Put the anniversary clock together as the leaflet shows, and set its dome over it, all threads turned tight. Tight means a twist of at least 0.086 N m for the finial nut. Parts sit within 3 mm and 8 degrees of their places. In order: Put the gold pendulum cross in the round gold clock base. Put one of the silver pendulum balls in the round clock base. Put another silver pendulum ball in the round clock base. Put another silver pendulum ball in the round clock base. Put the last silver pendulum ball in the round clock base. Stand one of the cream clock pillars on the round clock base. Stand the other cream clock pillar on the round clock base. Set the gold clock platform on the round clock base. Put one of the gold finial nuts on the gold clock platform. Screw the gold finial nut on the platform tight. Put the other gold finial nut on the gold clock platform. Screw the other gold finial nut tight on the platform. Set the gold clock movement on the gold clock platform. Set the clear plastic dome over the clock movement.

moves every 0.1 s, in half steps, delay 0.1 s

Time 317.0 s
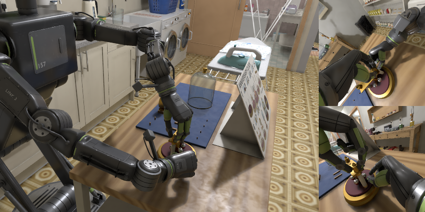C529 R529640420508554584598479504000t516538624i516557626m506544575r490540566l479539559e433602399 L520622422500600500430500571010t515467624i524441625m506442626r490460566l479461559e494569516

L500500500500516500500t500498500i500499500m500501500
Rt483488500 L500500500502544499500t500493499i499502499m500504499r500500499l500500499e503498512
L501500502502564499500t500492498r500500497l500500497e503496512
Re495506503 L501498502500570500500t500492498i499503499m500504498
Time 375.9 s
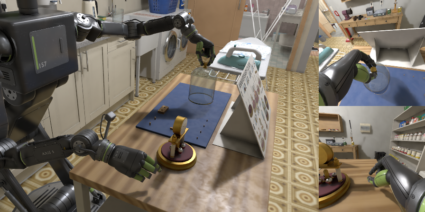C529 R506635399572566522560455434000t515537624i516557626m506544575r490540566l479539559e384638409 L559594533508591459401503488015t514469624i524440626m507439625r490460561l479461555e470576590

L470426422500504500500r500499497l500499498
L470436413500504500500l500499498
L469440409500506500500r500499498
L466448407500506500500
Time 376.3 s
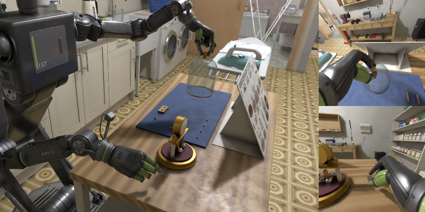C529 R506635398572566522560455434000t515537624i516557626m506544575r490540566l479539559e384638409 L554578517508590458401504490014t514469624i524440625m506439625r490459558l479460553e479575581

L465450405500506500500t504481494r500499499l500499499
L465454405500506500500
L466458404500506500500e536476432
L465458402499506498500m500509496r499499499l500499499
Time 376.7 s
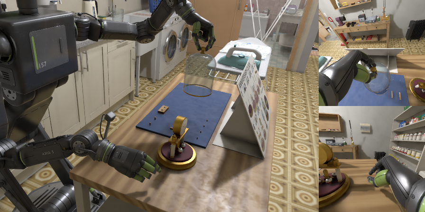C529 R506635398572566522560455434000t515537624i516557626m506544575r490540566l479539559e384638409 L547568496505590458400503495014t515469624i524440625m506439625r490458557l478459552e488572567

L465460402499506498500
L464462400500506500500
L464466400500506500500
L463470399
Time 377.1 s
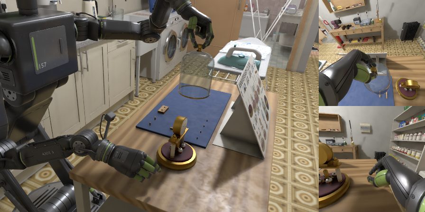C529 R506635398572566522560455434000t515537624i516557626m506544575r490540566l479539559e384638409 L540560475504590457400504499014t515469624i524440625m506439625r490458556l478458551e494567551

L464474400500504500500
L463478399499506498500
L463484399e499474424
L463500403498504501500
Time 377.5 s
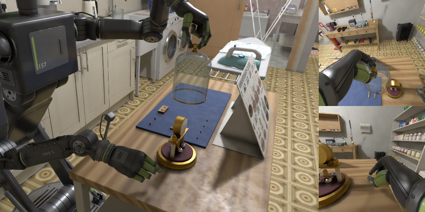C529 R506635398572566522560455434000t515537624i516557626m506544575r490540566l479539559e384638409 L532555452502590457400504503014t515469624i524440625m507439625r489458556l478458551e496561532

L467518408
L477548434
L487566466499500498500
L494566490
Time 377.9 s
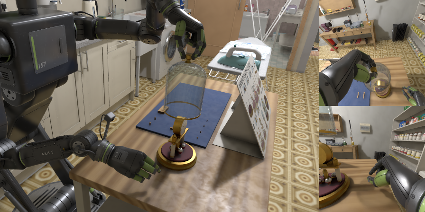C529 R506635398572566522560455434000t515537624i516557626m506544575r490540566l479539559e384638409 L526560433501590457400503505014t515469624i524440625m507439625r489458556l478458551e495561518

L498546501
L498522504
L497506502
hold
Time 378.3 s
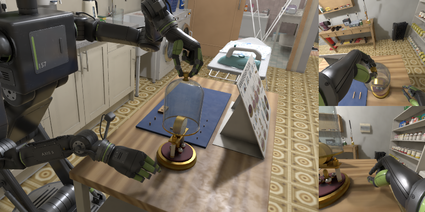C529 R506635398572566522560455434000t515537624i516557626m506544575r490540566l479539559e383638409 L525571432501590457400504505014t515469624i524440625m507440625r489458556l478458551e495568519

hold
hold
hold
L499496505
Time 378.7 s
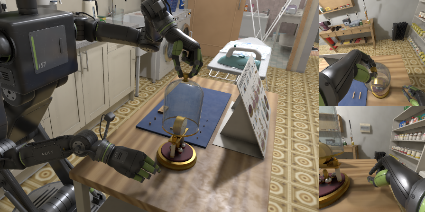C529 R506635398572566522560455434000t515537624i516557626m506544575r490540566l479539559e383638409 L525571432501590457400504505014t515469624i524440625m507440625r489458556l478458551e495569519

hold
hold
hold
L498512501503500501500
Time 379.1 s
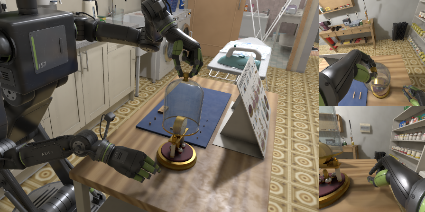C529 R506635398572566522560455434000t515537624i516557626m506544575r490540566l479539559e383638409 L526571432501590457400504505014t515469624i524440625m507440625r489458556l478458551e495569520

L500526500506500503500
L500532500
L498528501
L497514502
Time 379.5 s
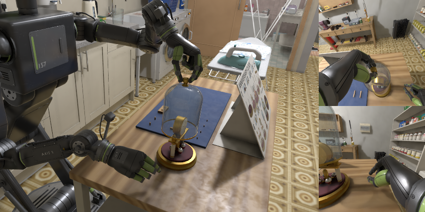C529 R506635398572566522560455434000t515537624i516557626m506544575r490540566l479539559e384638409 L526576432500591459400502505014t515469624i524440625m507440625r489458556l478458551e495571519

L497502502
hold
hold
hold
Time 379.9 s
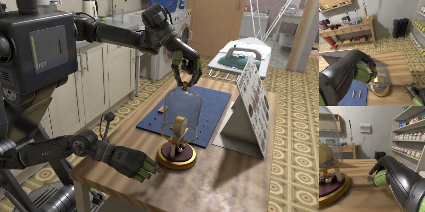C529 R506635398572566522560455434000t515537624i516557626m506544575r490540566l479539559e383638409 L526579432500591459400502505014t515469624i524440625m507440625r489458556l478458551e495572520

L499500503
L499504503
L498508501499500498500e500504504
L498506501e500504504
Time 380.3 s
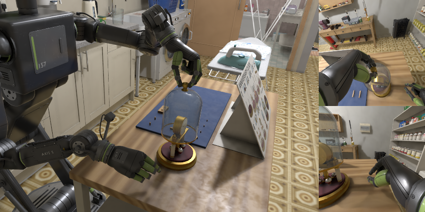C529 R506635398572566522560455434000t515537624i516557626m506544575r490540566l479539559e383638409 L526580432500591459400502505014t515469624i524440625m507440625r489458556l478458551e495573520

L497502502e500502504
hold
hold
L499496503
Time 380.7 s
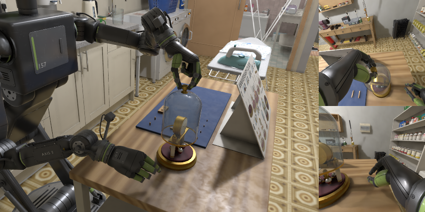C529 R506635398572566522560455434000t515537624i516557626m506544575r490540566l479539559e384638409 L526581432501591459400503505014t515469624i524440625m507440625r489458556l478458551e495573521

L499498503
L499512503
L498530501
L498544501
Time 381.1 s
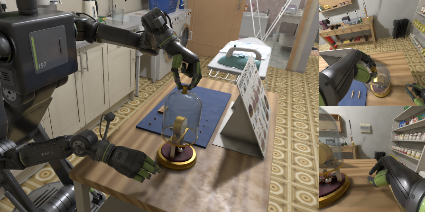C529 R506635398572566522560455434000t515537624i516557626m506544575r490540566l479539559e384638409 L526582432501591459400503505014t515469624i524440625m507440625r489458556l478458551e495574521

L499548503
L499544503
L498532501
L497518502
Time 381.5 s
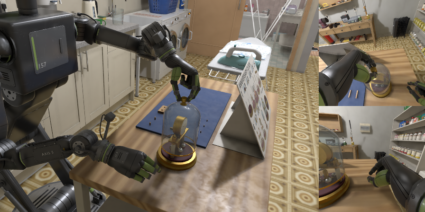C529 R506635398572566522560455434000t515537624i516557626m506544575r490540566l479539559e384638409 L526593432501591459400503505014t515469624i524440625m507440625r489458556l478458551e494580523

hold
L498496501
hold
hold
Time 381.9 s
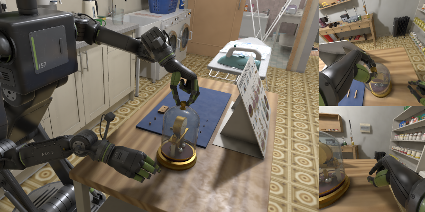C529 R506635398572566522560455434000t515537624i516557626m506544575r490540566l479539559e384638409 L526596432501591459400503505014t515469624i524440625m507440625r489458556l478458551e494582524

hold
L498498501
L496502500501500502500
L496506500
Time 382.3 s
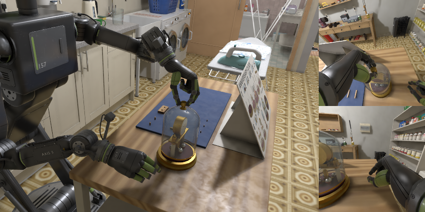C529 R506635398572566522560455434000t515537624i516557626m506544575r490540566l479539559e384638409 L526596432501591459400503505014t515469624i524440625m507440625r489458556l478458551e494582524

L498506501
L498506501
L499506503
L498506504t502481494i498511496r500499500
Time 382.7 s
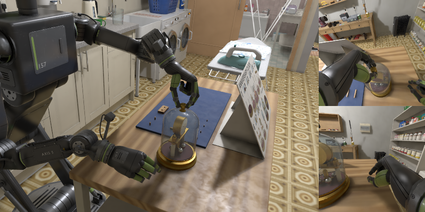C529 R506635398572566522560455434000t515537624i516557626m506544575r490540566l479539559e384638409 L526598432500591459400502505014t515469624i524440625m507440625r489458556l478458551e493583524

L497506502
L498506501
L499510503
L499496503
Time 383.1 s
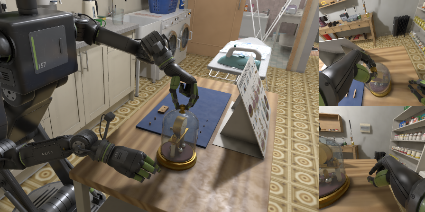C529 R506635398572566522560455434000t515537624i516557626m506544575r490540566l479539559e384638409 L526599432500591459400502505014t515469624i524440625m507440625r490457556l478458551e493584524

hold
hold
hold
hold
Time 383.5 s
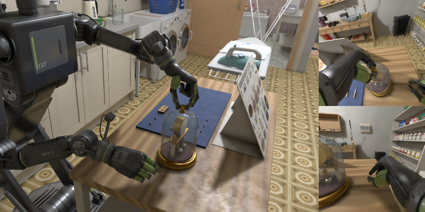C529 R506635398572566522560455434000t515537624i516557626m506544575r490540566l479539559e384638409 L526599432500591459400502505014t515469624i524441625m507440625r490457556l478458551e493584524

hold
Lt501490497i499506498m500504498
L498496501t500501500i500501500m500501500
Lt500502500i500498500m500498500
Lt500504500i500495500m500496500
Lt500509500i500488500m500488500r500501502l500501501
Lt500511499i500486500m500487500r500500504l501503503
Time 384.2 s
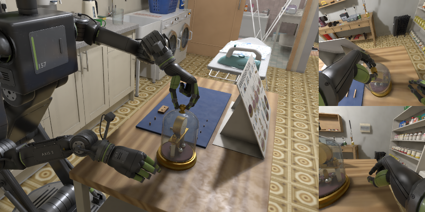C529 R506635398572566522560455434000t515537624i516557626m506544575r490540566l479539559e384638409 L526599432500591459400502505021t515473625i524437625m507437625r490457556l478458551e493584524

Lt500507500i500490500r500501504l500501504
R495494496t500490500i499510500 L498490501t500504500i500494500m500494500r501503504l501502504
R488486484t500478500i499522500 L496472505t500513500i500486500m500485500r500503504l501501506
R481476472t500478500i499521500 L489458516t500514500i500485500m500485500r500501504
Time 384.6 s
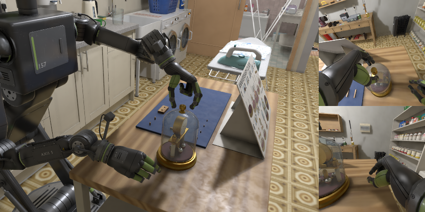C529 R506635397572566522560455434004t515533624i516561626m506544575r490540566l479539559e383638409 L526597432500591459400502505043t515483624i524425625m507424625r490459561l478460555e493583524

R478472467m500500499 L477454539r500499504
R480472466 L467460562t500505500r500500502
R482472469 L462468576i500499500r500500502
R484478477i500501500 L459476580501502502500
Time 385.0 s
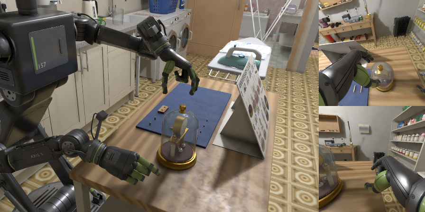C529 R501629390572566522560455434032t515514624i515579626m506544574r490540566l479539559e380636402 L521588441500591459400503505070t515496624i524411625m507410625r490460565l479461559e494581529

R491488489 L459480580e498492567
L463482571
L471484557
L480490537
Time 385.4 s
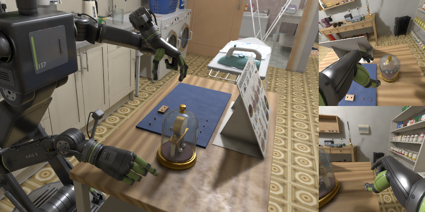C529 R500627387572566522560455434033t515514624i515579626m506544574r490540566l479539559e379635398 L513584457500591459400502505070t515496624i524411625m507410625r490460566l479461559e494580543

L490494518
hold
hold
hold
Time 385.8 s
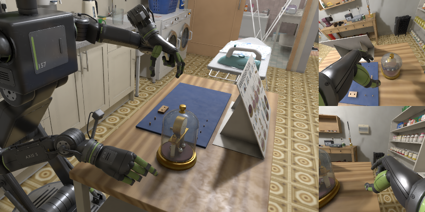C529 R500628387572566522560455434033t515514624i515579626m506544574r490540566l479539559e379635398 L511584461499591460400502506070t515496624i524411625m507410625r490460566l479461559e493580547

hold
hold
hold
hold
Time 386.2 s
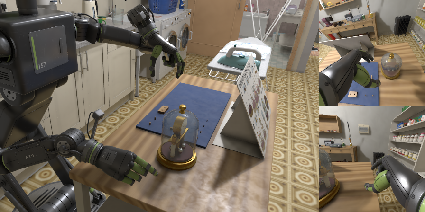C529 R500628387572566522560455434033t515514624i515579626m506544574r490540566l479539559e379635398 L511584461499592460400502506070t515496624i524411625m507410625r490460566l479461559e493580547

hold
hold
hold
hold
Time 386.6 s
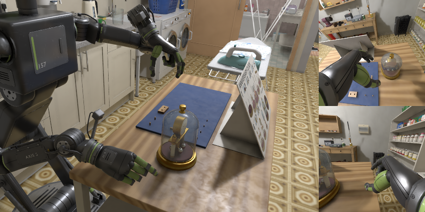C529 R500628387572566522560455434033t515514624i515579626m506544574r490540566l479539559e379635398 L511584461499592460400502506070t515496624i524411625m507410625r490460566l479461559e493580547

done
